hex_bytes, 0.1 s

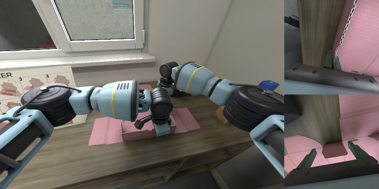R 121 404 435, -6 100 -1, 18 0 -98, 102. L 76 419 227, 8 100 1, -17 0 99, 2. Base. Camera 443, 0 63 78, 100 0 0

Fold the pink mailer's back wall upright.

80080080080080080011B800800800800800800FFF800800800
